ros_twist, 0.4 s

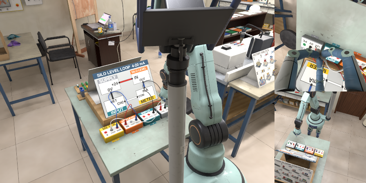R 397 -136 168, 16 -17 -97, 21 97 -13, 9, tips 0 -11 131, 12 5 132, -12 4 132. Base. Camera -372 534 907, 73 -42 -54, -52 -86 -2

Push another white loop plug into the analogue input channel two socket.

twist: {linear: {x: 0.041, y: 0.103, z: 0.032}, angular: {x: 0.45, y: -0.18, z: -0.21}}
gripper: {position: 0.000}
thumb: {thumb_x: 0.000, thumb_y: -0.003, thumb_z: 0.002}
index: {index_x: 0.000, index_y: 0.000, index_z: 0.000}
middle: {middle_x: 0.000, middle_y: 0.000, middle_z: 0.000}
cmd_vel: {linear: {x: 0.000, y: 0.000}, angular: {z: 0.000}}
